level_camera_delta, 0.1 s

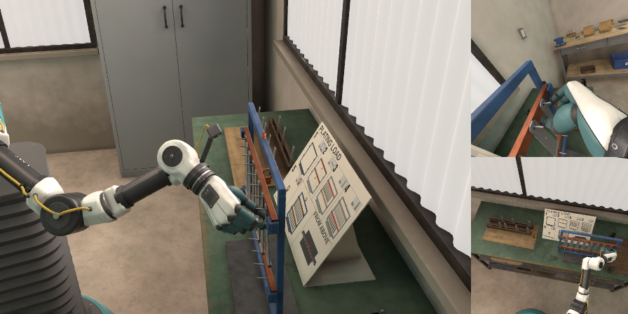R 40 591 783, 82 57 7, 10 -1 -100, 8, tips 15 31 124, 15 64 125, 7 44 67, -10 42 59, -22 41 54. Base. Camera 1681, -2 49 87, 100 3 0

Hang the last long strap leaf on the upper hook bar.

R500500500500500500503t500497500i500503500m500500500r500500500l500500500 B500500500
